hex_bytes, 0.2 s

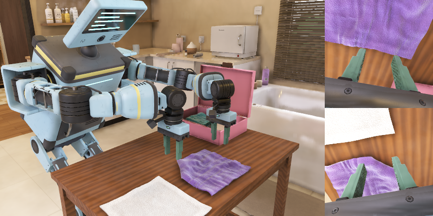R 26 460 879, -1 100 0, -69 -1 73, 46. L 220 467 1008, 0 100 1, -69 -1 73, 47. Base. Camera 1287, -1 31 95, 100 3 0

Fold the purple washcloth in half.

74C74A8498067C881C9C27D47C583180080181F9AB800800800
